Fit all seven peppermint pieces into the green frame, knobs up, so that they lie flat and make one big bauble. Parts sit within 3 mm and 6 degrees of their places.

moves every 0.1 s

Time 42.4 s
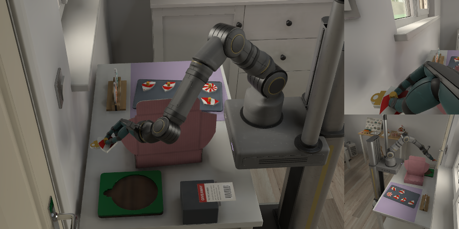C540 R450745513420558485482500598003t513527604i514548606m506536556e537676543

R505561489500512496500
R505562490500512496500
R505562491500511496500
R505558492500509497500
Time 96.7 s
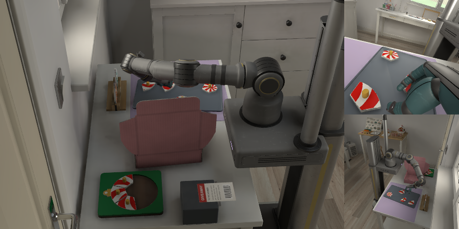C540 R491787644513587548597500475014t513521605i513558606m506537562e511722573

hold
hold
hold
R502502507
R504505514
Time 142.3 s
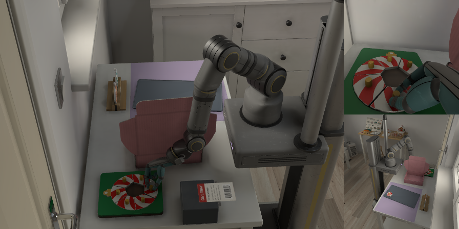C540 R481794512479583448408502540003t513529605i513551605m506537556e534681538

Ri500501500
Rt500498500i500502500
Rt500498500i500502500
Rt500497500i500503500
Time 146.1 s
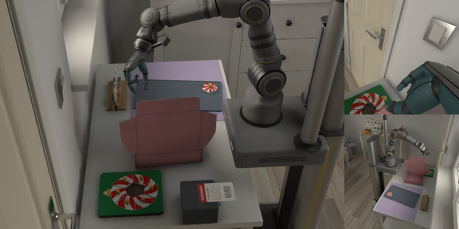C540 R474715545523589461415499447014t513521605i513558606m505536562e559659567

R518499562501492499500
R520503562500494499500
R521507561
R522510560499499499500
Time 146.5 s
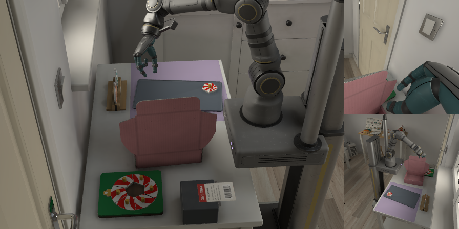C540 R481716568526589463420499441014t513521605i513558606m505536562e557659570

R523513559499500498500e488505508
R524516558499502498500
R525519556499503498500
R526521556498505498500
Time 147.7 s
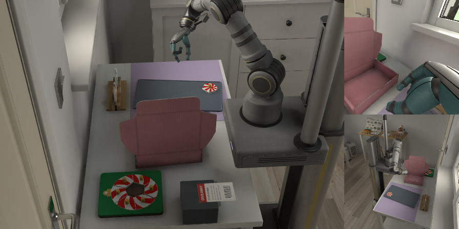C540 R509742625521583448407499462014t513521605i513558606m505536562e541673593

R530536546496514498500
R530537545496515498500
R530538543496515499500
R530540543495516499500
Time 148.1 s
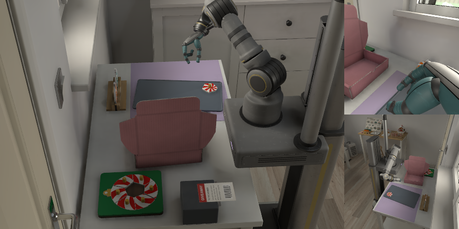C540 R520755642512579440402500479014t513521605i513558606m505536562e540685608

R530541542495516499500
R530541541495517499500
R530541540495517500500
R530542539495518500500
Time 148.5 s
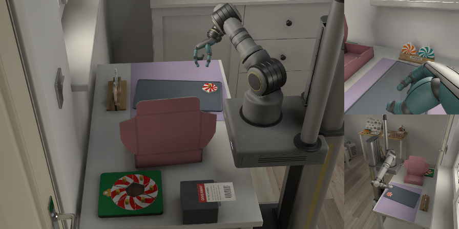C540 R530770657500575433400500500014t513521605i513558606m505536562e548700622

R529540536495517500500
R526536532496515500500
R521530526497513501500
R515523519498510501500
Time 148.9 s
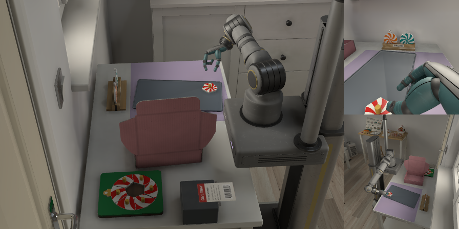C540 R540783669487570430402500519014t513521605i513558606m505536562e560716631

R509515512499507501500
R504507506
hold
hold
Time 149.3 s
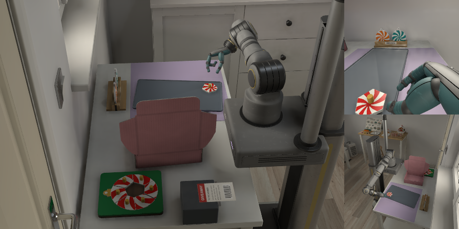C540 R542787672482569430403499525014t513521605i513558606m505536562e564721632

R499500499500500499500
hold
hold
R498501495
R496504488e488492497
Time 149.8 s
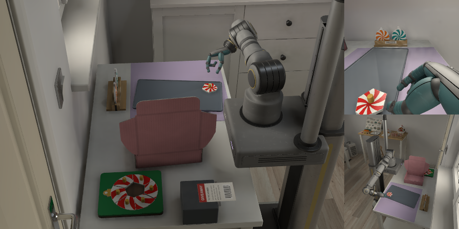C540 R542787671482569430403500525014t513521605i513558606m505536562e564720632

R492510476e478487494
R490515467
R490516468
R493514475
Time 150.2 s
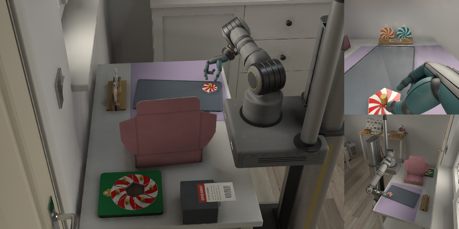C540 R539792662482569430403500525014t513521605i513558606m505536562e556715629

R495511484
R497508489
R498505494
hold
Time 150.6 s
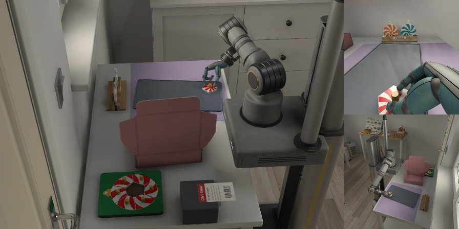C540 R538795657482569430403500525014t513521605i513558606m505536562e554715629

hold
Rt499500499
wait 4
R499500499
hold
hold
hold
Rt500504501i500494500
hold
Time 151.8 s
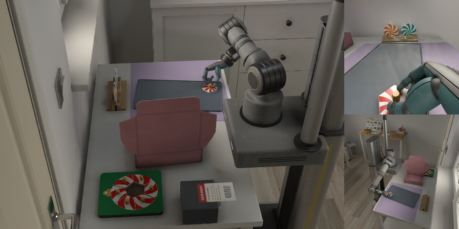C540 R538796657482569430403500525013t513521604i513557606m505536562e554715629

Rt500505500i500494500
Rt500506500i500493500
Rt499506500i500494500
Rt500506500i501493500
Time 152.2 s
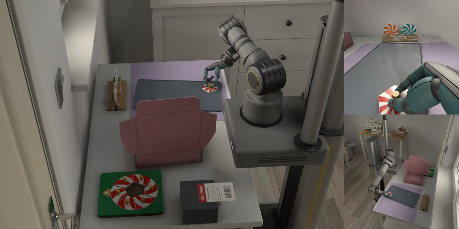C540 R538796657482569430403500525004t513527605i513550606m505536562e554715629

Rt500503499i501495499
Rt500507497i502492496m500500499
Ri501491496m500500497
Rt500506498i501495497
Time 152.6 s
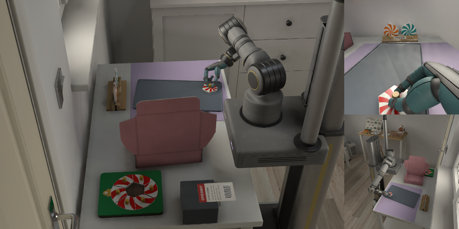C540 R538796657482569430403500525002t513527605i514548606m505536561e554715629

Rm500500497
Rt500505499
R499496499m500500498
R499490499
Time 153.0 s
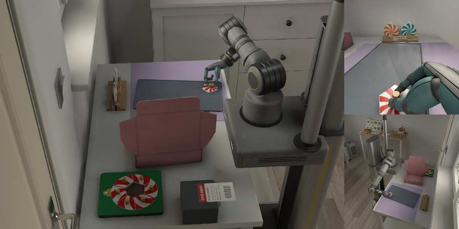C540 R538795657482569430403500525003t513527605i514548606m505537558e553715628

R495480497501502500500
R488470493503504499500
R476464487506508498500
R464463481510512496500e473443465
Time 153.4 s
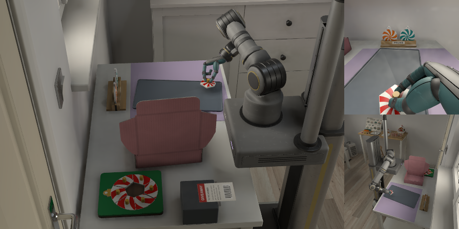C540 R534786655480572434404500529003t513527605i514548605m505537558e550704625

R455468475512515495500t500507498m500500499e471442454
R451474473513516494500t501508498i501493498
R450481471512516494500m500500498
R449485471512517493500t501509497i501491497m500500498
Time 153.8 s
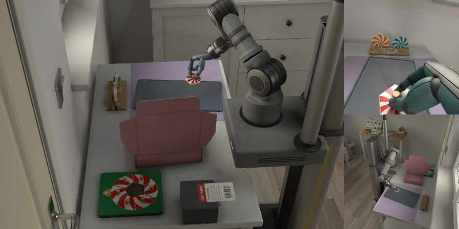C540 R517777647474583450412500547002t513528605i514549606m505537556e541684607

R449487469511517493500t501509497i501490497m500500498
R449487467511517492500m500500498
R451485463511517491500m500501498
R453481459510516491500
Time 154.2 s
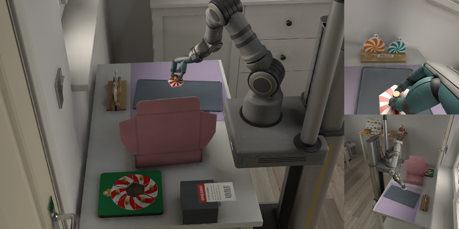C540 R499772636473591468424500565002t513528604i514548606m505537554e541670587

R458476455509516491500
R462472453507514492500
R466470451506513492500
R470468451505512493500
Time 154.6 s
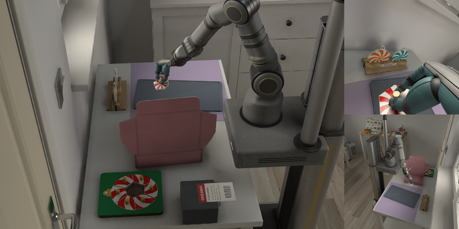C540 R485763619478596482437500577002t513528604i514548606m505538553e552662573

R473467450505511493500
R476465450504510494500
R478464449504510494500
R481463449503509495500
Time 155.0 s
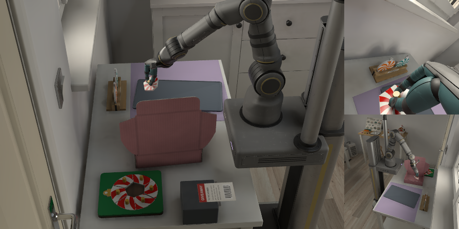C540 R476751601483598490448500585002t513528604i514548606m505538553e561659568

R483463448502508495500
R485462449502507496500
R486462449502507496500
R487461449502507496500
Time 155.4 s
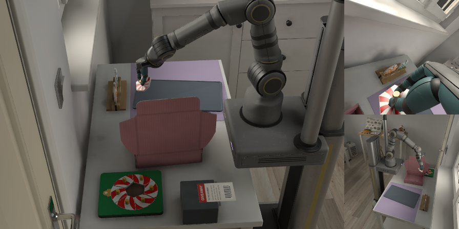C540 R471737583487599494456500590002t513528604i514548606m505538553e562659565

R488461449501507496500t502508498i501492497m500500499
R489461449501506497500t502507498i501493497e488504484
R490462448501506498500t502508498i501492497
R491463447501506498500t501509497i501491497
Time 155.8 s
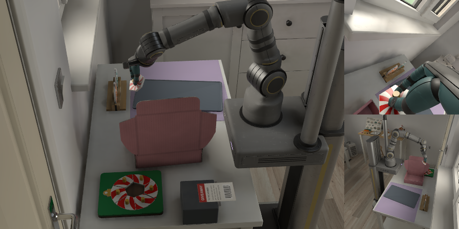C540 R467723564491600497464500593003t514528605i514548605m505538553e558660560

R491465447500507498500
R491467446500507499500
R491470444500508500500
R491474441499509502500
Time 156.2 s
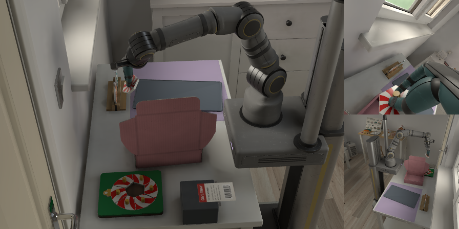C540 R464711544492600498472500596002t515528604i513548606m505538552e550664552

R492484439499511504500
R494496438498513507500
R497513444498515511500
R500531453498515514500
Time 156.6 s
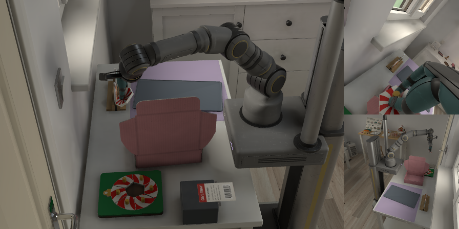C540 R462708522484599498487500599002t515528604i513548606m505538552e540675540

R504546466499514516500t500508498i501492497e505510476
R506557478500513517500t500505499i501494498m500500501
R507562488500512517500t500504499i501495498m500500503
R508564495500510516500t500505499m500499503
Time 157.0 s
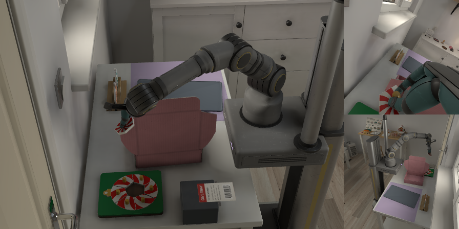C540 R463727512464593502504499600003t514527605i513548605m505538553e542678533

R508565499501509515500t500507498i501494498
R509565500501509515500t500508498i501493498
R508566500502509515500i501492498m500500499
R508565499502509515500t500509497i501490497m500501498e498528475
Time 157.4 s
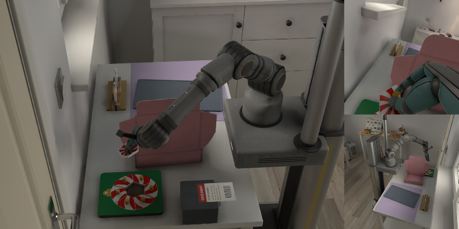C540 R465751511448585509516500599002t514528604i513549606m505537555e543682527

R507566499502509514500e498535472
R507565499502508514500t500506499i501493498
R506562500502507512500t500507498i501492497
R505555500502506510500t501508498i502491497
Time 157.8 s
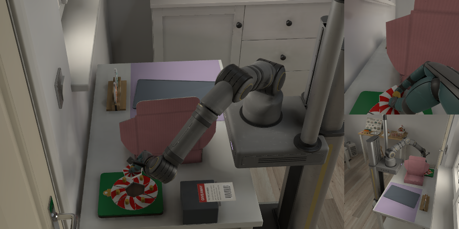C540 R467774511435574517526500597003t514528605i513548606m505538553e542696518

R504545500502505507500t501506498i501494498
R503534500t501505499i501496499m500500502
R502522501500501502500t500505499
R500511501m500499503
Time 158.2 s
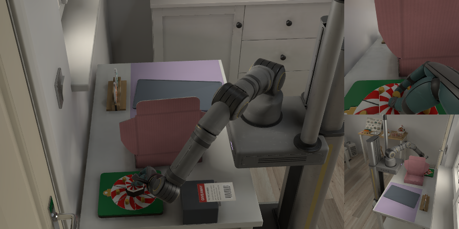C540 R468788511431570521530500595003t514527605i514549606m505538555e540707514

hold
R500500501500500500500
hold
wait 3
R500499502
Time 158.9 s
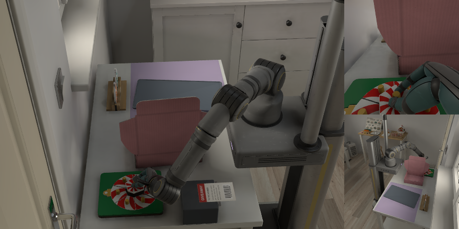C540 R468789511431569521530500595003t514528605i514549606m505537557e540708514

hold
hold
hold
R498501501499498500500
R498503501498496499500
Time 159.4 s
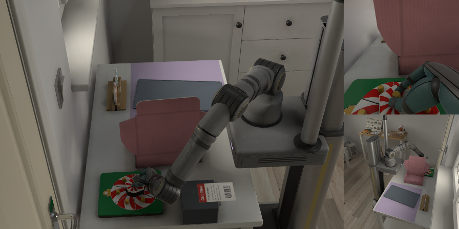C540 R468789511431569521529501596003t514528605i514549606m505537557e540708514

R498505501
R499507501
R499508501
R499507501
